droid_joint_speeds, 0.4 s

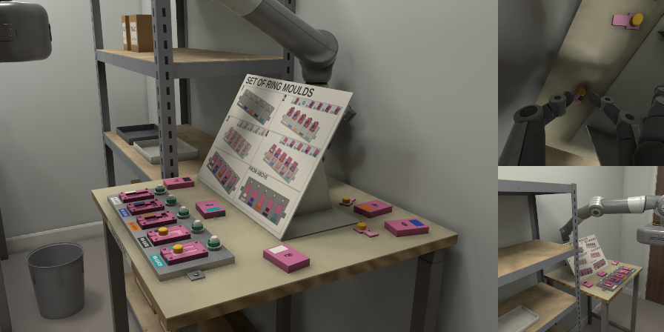R joints -25 85 -41 53 31 68 122, 752 86 47, -3 -2 -100, -89 -45 4, 26, tips 0 -26 176, 30 125 157, 0 24 178, -30 125 157. Torso joints 982. Base. Camera 95 -827 376, 45 85 -28, 89 -46 0

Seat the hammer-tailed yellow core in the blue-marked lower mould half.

[0.01, 0.09, -0.06, -0.05, 0.10, 0.02, 0.40, 0.83, 0.000, 0.000, 0.000, 0.000, 0.000, 0.000, 0.000, 0.000, 0.000, 0.000, 0.000, 0.000, 0.000, 0.000, 0.000, 0.000]
